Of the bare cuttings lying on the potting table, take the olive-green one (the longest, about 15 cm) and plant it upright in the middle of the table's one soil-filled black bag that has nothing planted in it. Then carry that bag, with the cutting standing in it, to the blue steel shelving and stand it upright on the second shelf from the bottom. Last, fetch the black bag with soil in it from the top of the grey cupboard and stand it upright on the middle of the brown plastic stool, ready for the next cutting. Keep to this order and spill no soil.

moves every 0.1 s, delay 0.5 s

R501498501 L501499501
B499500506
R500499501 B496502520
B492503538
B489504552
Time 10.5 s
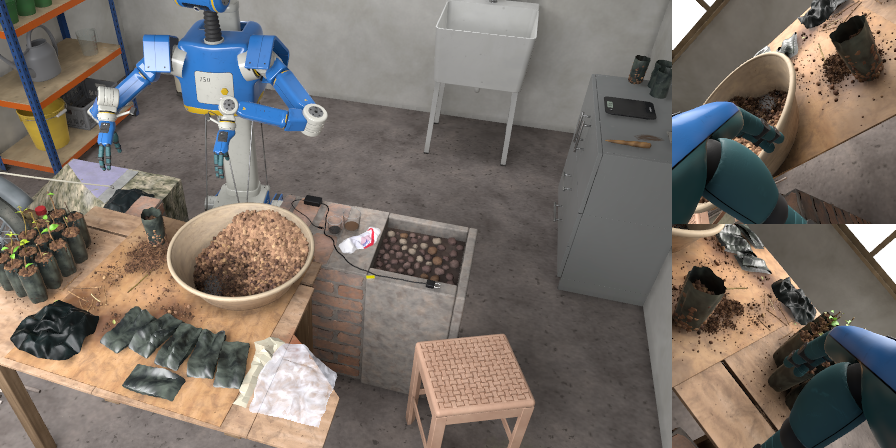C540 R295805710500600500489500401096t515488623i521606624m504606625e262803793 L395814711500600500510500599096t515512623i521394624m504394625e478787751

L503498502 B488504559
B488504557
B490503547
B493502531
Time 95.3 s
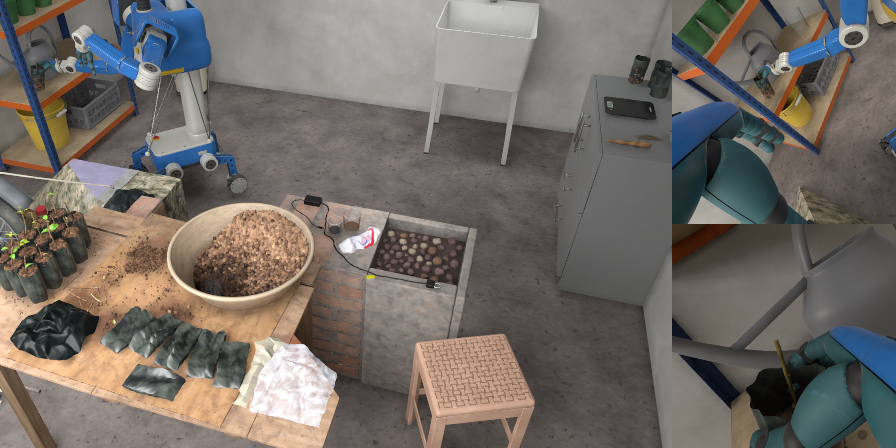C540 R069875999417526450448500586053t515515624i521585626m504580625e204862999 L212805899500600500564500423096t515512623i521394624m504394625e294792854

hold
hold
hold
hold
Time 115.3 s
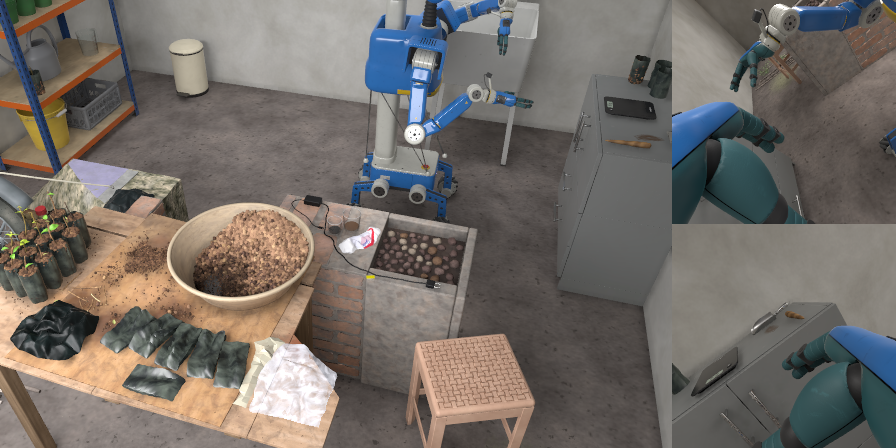C540 R716821865580526554556500417096t515491624i521602626m504603626e592860852 L709804968500600500505500600096t515512623i521394624m504394625e677792999

B560514544
B556512541
B552511538
B548510535
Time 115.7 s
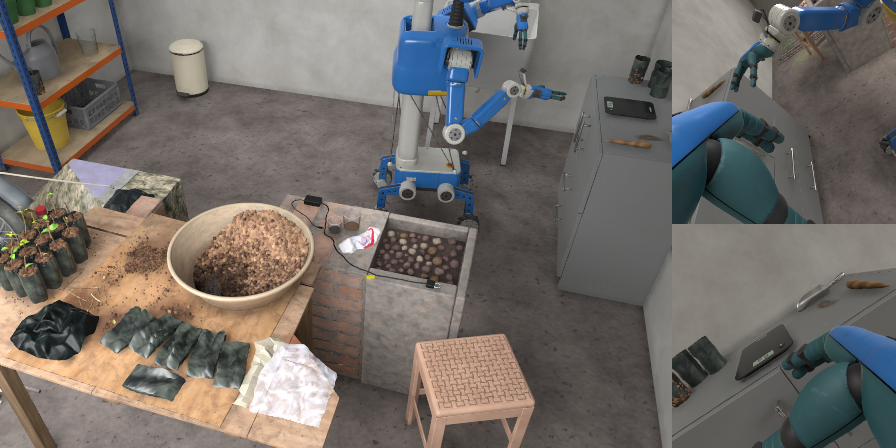C540 R757821885571526566568500427096t515491624i521602626m504603626e637860852 L734805985500600500490500600096t515512623i521394624m504394625e689792999

B544510532
B538508528
B534507525
B528505520
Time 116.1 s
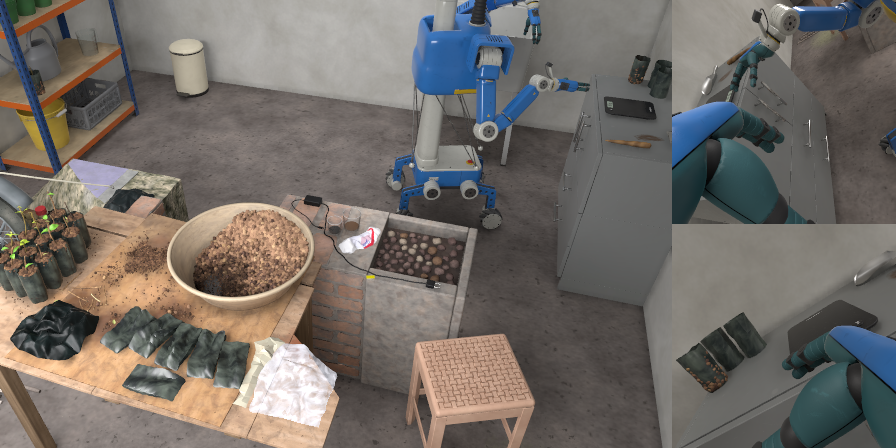C540 R789822907562526574577500436096t515491624i521602626m504603626e675860859 L754805999500600500477500597096t515512623i521394624m504394625e699792999

B522505516
B516503512
B509502507
hold
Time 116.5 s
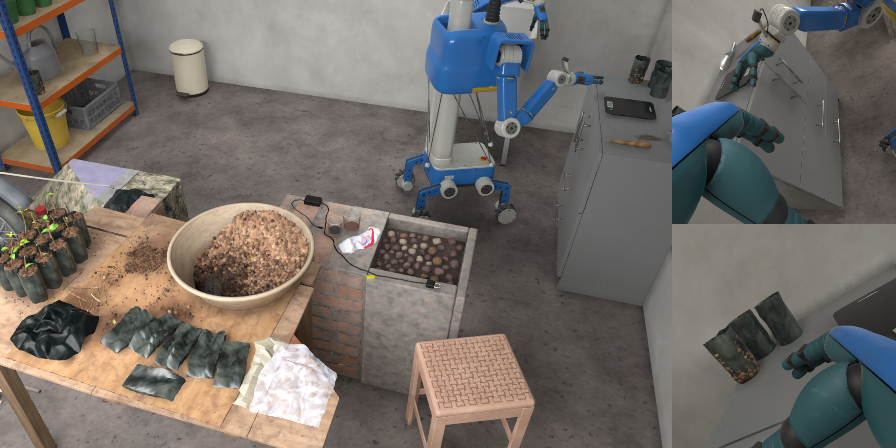C540 R810821924555526580582500443096t515491624i521602626m504603626e702860867 L766805999500600500468500595096t515512623i521394624m504394625e704792999

hold
hold
hold
hold
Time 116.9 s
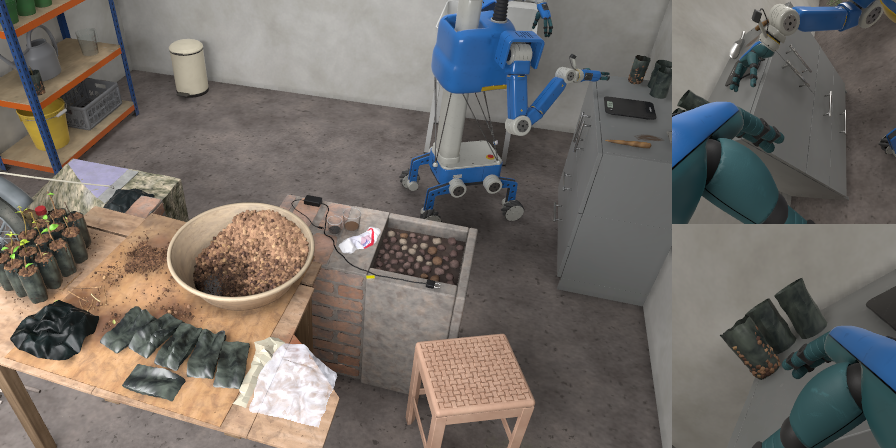C540 R820821933551526582585500447096t515491624i521602626m504603626e716860872 L771805999500600500464500593096t515512623i521394624m504394625e707792999

hold
hold
R511493500497498500500i500501500m500501500
R521487500493495500500
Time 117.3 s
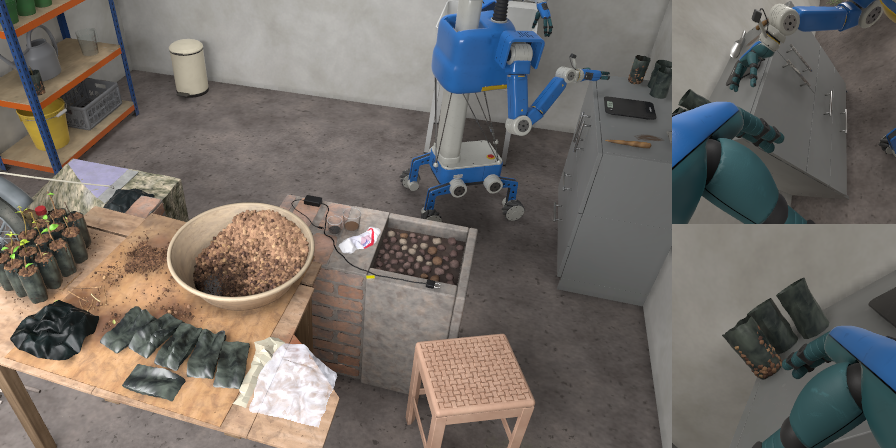C540 R820821933551526582585500447096t515491624i521602626m504603626e717860872 L771805999500600500464500593096t515512623i521394624m504394625e707792999

R519481500490492499500
R509477500487490499500
R504472500485489499500
R504472500485488499500
R508472501484488499500
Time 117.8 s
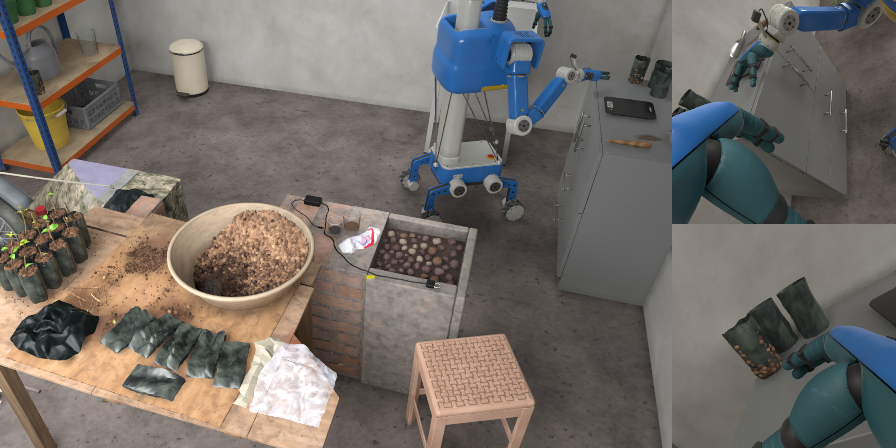C540 R821821934550527582585499448096t515491624i521602625m504603626e720860871 L771805999500600500464500593096t515512623i521394624m504394625e707792999

R510472502484488499500
R511472502485488499500
R513472502485488499500
R514474502484488499500
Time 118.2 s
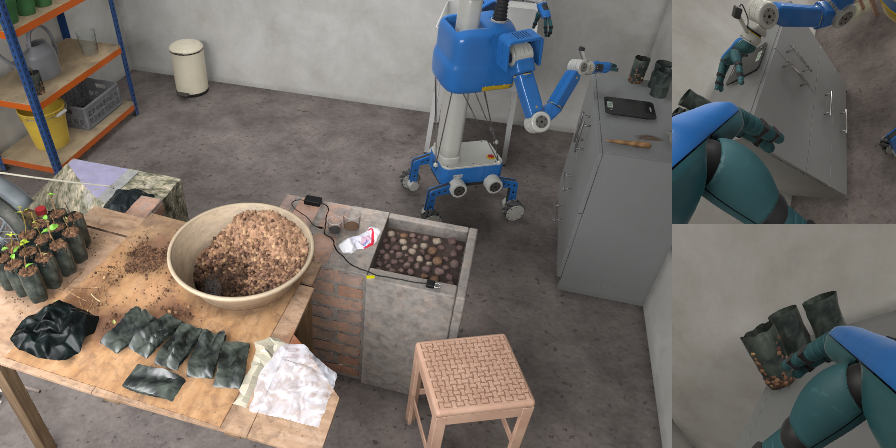C540 R826813934540541582591490461096t515491624i521601626m504603626e737850861 L771805999500600500464500593096t515512623i521394624m504394625e707792999

R516475502484488499500
R517479502485489499500
R518482503485489499500
R519486503485489499500
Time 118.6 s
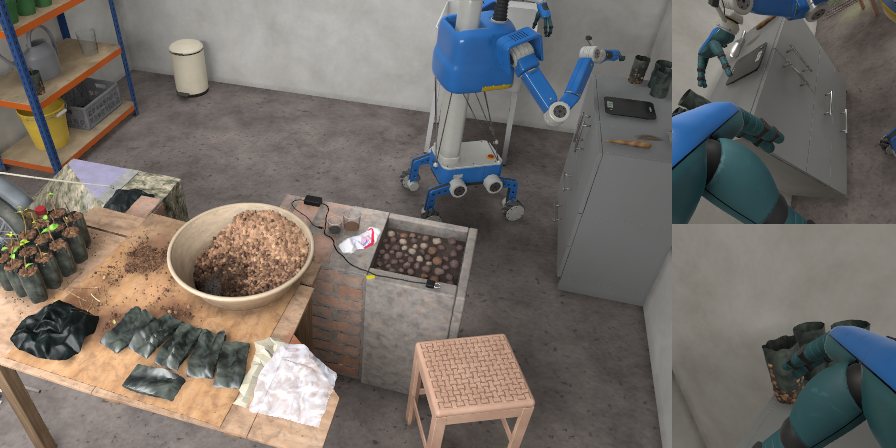C540 R830802935526559577596482480096t515491624i521601626m504604626e753833852 L771805999500600500464500593096t515512623i521394624m504394625e707792999

R521488503485488498500
R522492504485489499500
R522495504486489499500
R523498505486489499500
